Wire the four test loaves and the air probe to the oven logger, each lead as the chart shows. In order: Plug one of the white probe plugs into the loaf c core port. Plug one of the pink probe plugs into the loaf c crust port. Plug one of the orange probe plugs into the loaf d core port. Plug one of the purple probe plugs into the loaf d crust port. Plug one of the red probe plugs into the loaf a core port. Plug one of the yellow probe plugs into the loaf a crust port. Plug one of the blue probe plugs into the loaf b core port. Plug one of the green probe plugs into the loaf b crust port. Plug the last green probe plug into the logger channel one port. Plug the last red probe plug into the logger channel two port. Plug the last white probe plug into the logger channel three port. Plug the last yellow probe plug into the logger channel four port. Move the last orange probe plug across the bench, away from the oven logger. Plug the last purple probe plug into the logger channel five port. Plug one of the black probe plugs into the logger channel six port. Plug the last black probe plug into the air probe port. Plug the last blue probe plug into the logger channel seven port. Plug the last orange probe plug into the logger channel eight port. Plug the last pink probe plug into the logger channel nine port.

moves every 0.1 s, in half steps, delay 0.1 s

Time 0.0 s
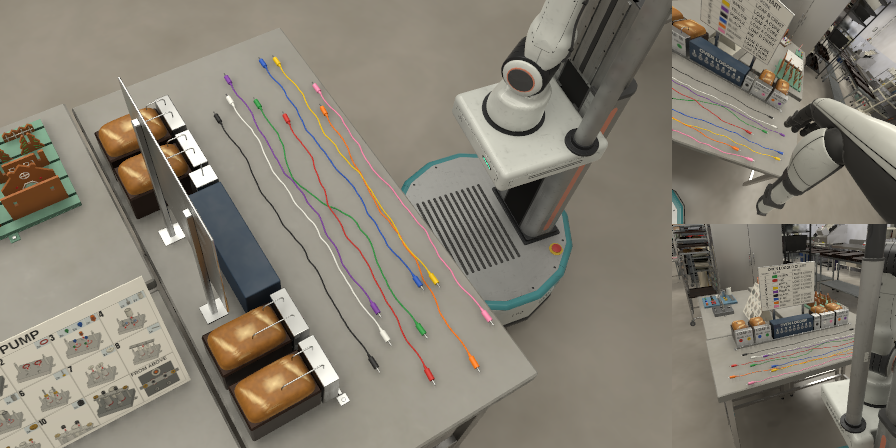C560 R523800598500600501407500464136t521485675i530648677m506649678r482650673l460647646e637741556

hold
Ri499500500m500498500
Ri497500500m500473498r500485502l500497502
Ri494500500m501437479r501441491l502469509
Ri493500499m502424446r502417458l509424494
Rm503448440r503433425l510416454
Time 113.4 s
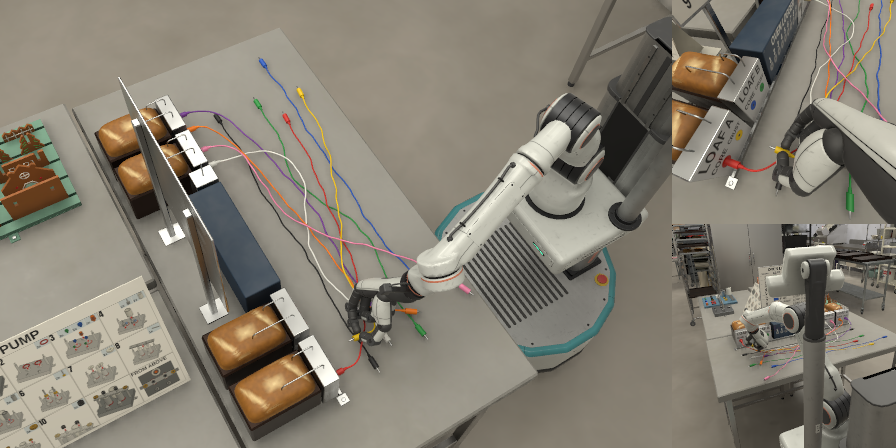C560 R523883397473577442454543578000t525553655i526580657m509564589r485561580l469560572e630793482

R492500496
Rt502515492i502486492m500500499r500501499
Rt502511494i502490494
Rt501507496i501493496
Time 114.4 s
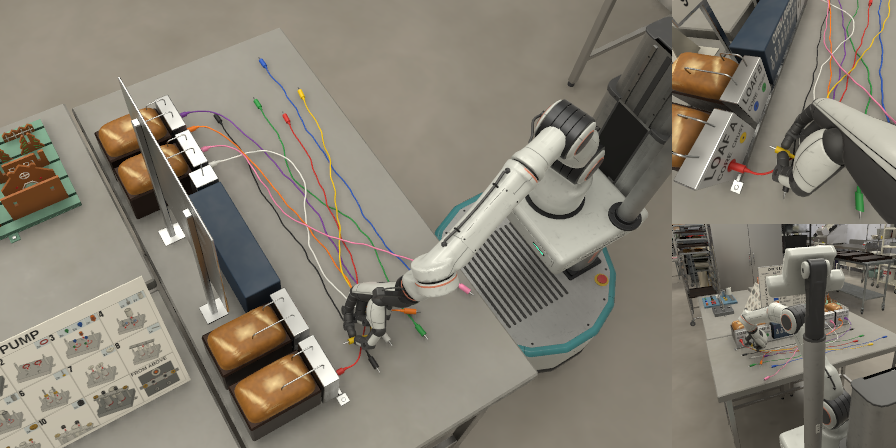C560 R523883397473576441454543578000t525553655i526580657m509564589r486561579l469560572e629793481

hold
hold
R480496492506494490500
R458494485512488480500
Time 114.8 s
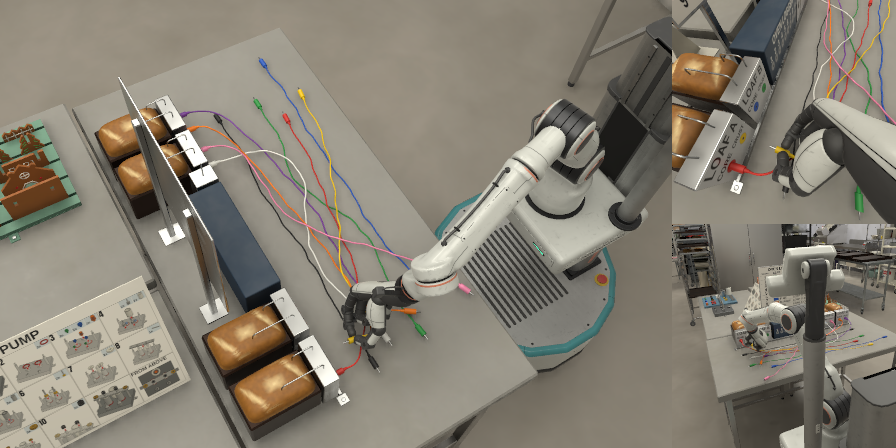C560 R520882396478579443454543578000t525553655i526580657m509564589r486561579l469560572e627795480

R450496481512486478500t501509496i501492496
R458498481508488482500t501510495i502490495
R468498485504494490500t501512494i502489494
R478498488t502514493i503488493
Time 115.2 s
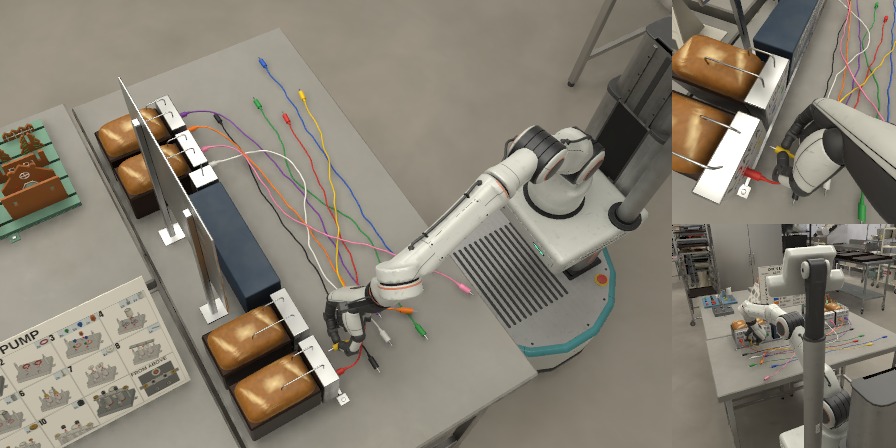C560 R512883393491585448454543577000t525553655i526580657m509564589r486561579l469560572e615809472

R484496492t502515492i503486492
R488496494t502514493i503487493
R490498496498500502500t501509495i501491495
R492498498t501507496i500493496
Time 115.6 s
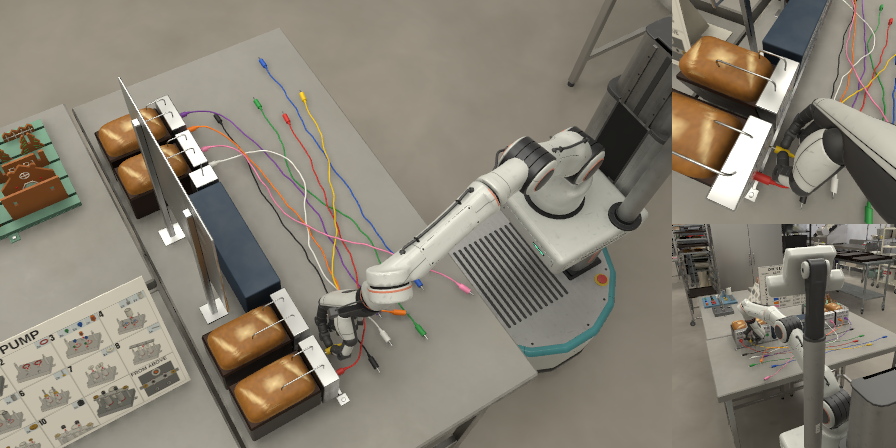C560 R509883391491584447454543577000t525553655i527580657m509564589r486561579l469560572e613812470

R492498498
R492498498
R492498498
R492498498t502509496i502491495
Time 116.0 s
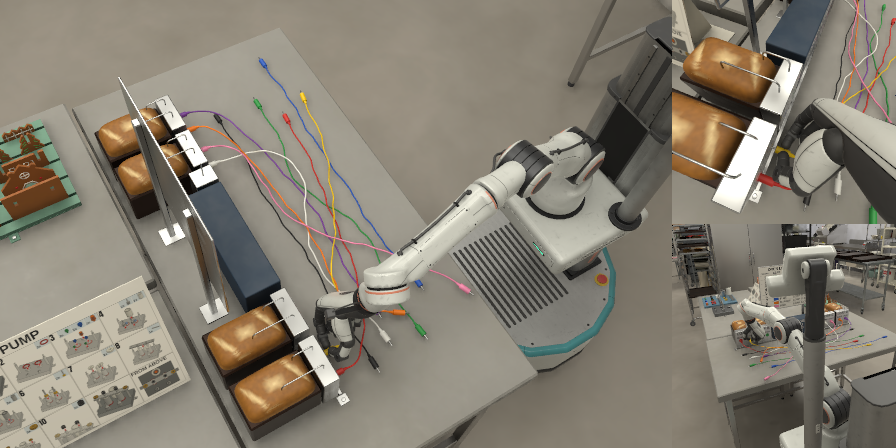C560 R508883390491584447454544577000t524553654i526580657m509564589r486561579l469560572e611814469

Rt502511495i502490494
R496498500t502512495i502488494
Rt503514494i503487493
R498498502t503515493i503486492
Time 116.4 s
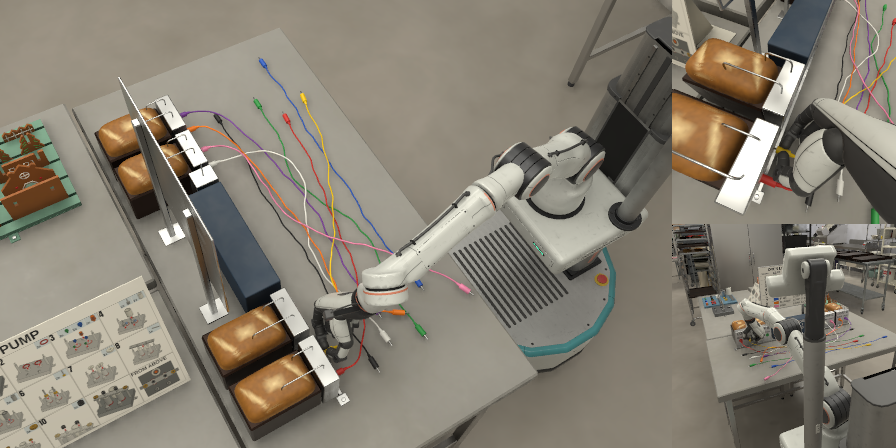C560 R508883390491584447453544577000t525553654i527580657m509564589r486561579l469560572e611815469

hold
Ri502485491
hold
Rt502511495i502489494
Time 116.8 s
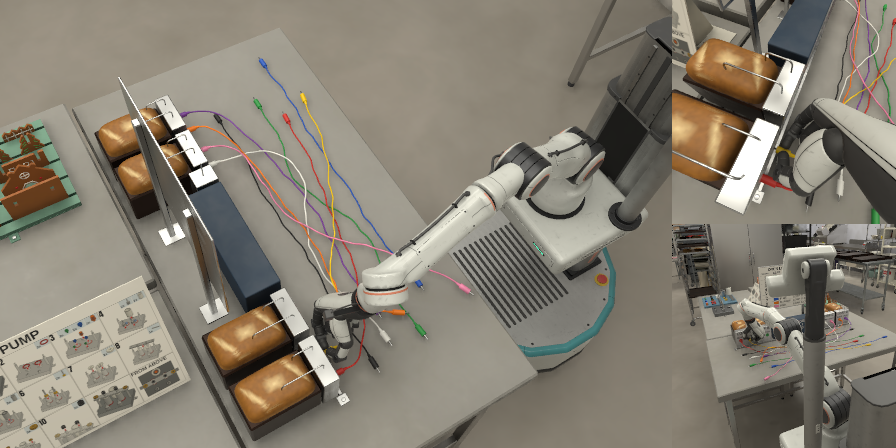C560 R507883390491584447453544577000t524553654i526580657m509564589r486561579l469560572e611815469

R500498504t501504498i501496498
R502500504t500499500i501500500
R510502508498506504500i500502500
R520504512496512508500t500498500i500502500
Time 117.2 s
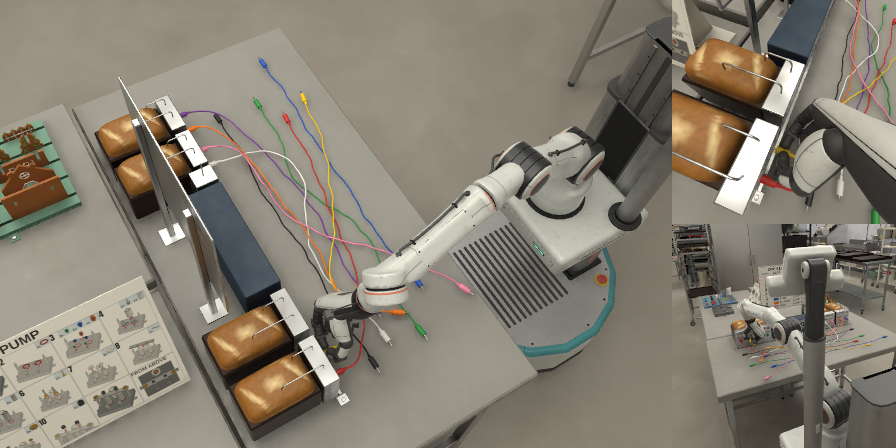C560 R508883391487583446455543578000t525552655i526581657m509564589r486561579l469560572e612813470

R526506511496514508500t500497500i500503500
R522508510496512508500t500494500i499506500m500499503r500499502l500499502
R514504506496508506500t500494500i499506500m500499508
Rt500497500i499503500m500499508r500497508l501497507
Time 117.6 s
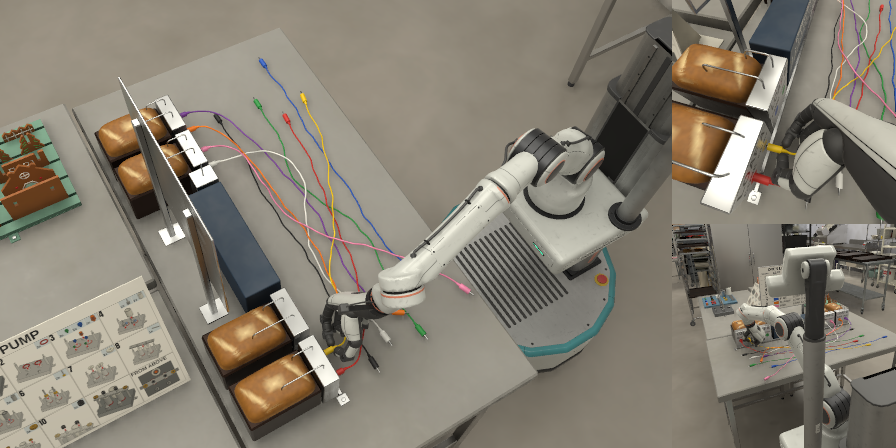C560 R512884392479580445458544580008t525546655i525587657m509563594r486560581l468559574e618806472

Rm500500509r500498505l502496506
Rt500501500m500499508r500496506l501498507
Rm500498506r500498505l501500505
Rm499500503l500501504
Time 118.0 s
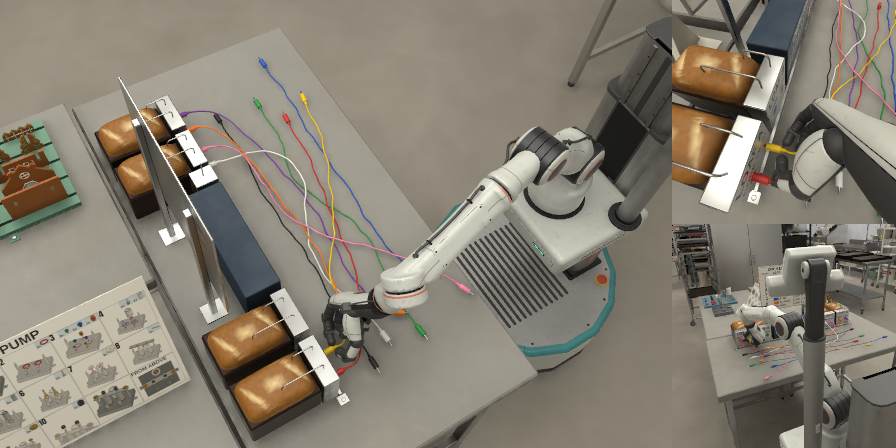C560 R512884392479581445458544580007t525546655i525588657m509562603r486556589l469556582e618806472

Rm499500502r500500503l501500503
Rr500501502
Rr500501502
Rr500501502
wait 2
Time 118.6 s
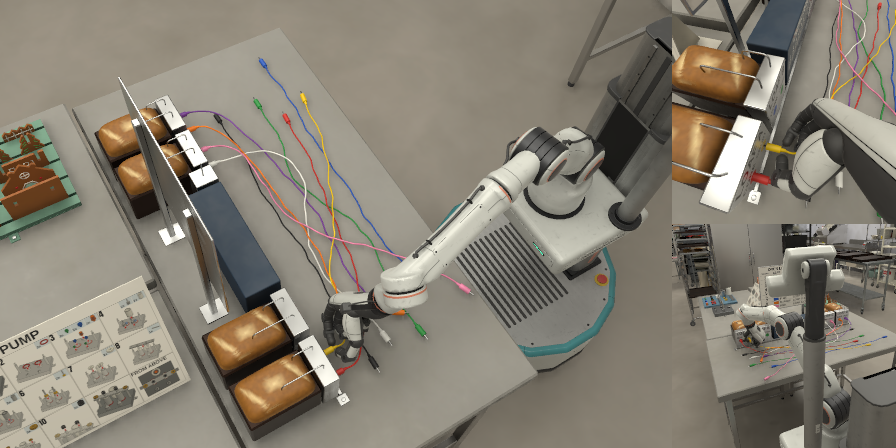C560 R512884392479581445458544580007t525546655i525588657m509561605r486557594l470556585e618806472

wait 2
Rt500501500i500499500
Rt500505500i500495500
hold
Ri501494500
Rt500503500i501494500
Ri501494499
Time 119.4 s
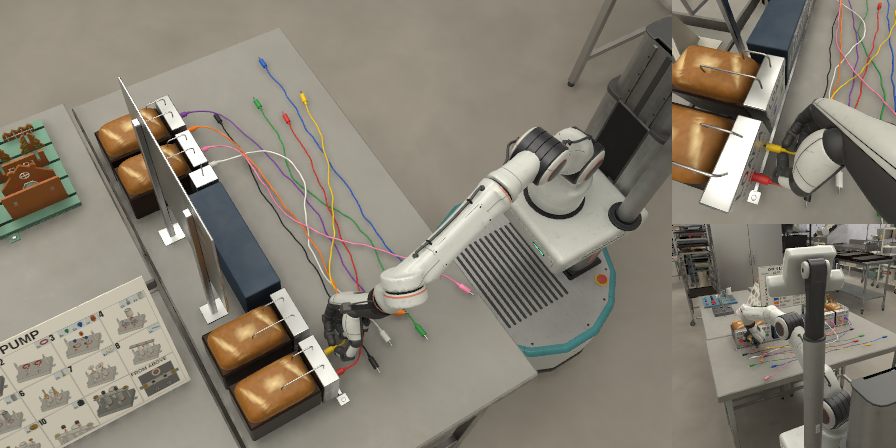C560 R512884392479581445458544580000t525551655i526582657m509561605r486557594l470556585e618806472

Rt500503500i500494499
Rt500500499i500498499
Rt501504497i501495497m500500498r500500497l500500498
Rt501508496i501492495m500500495r500500496l501500496
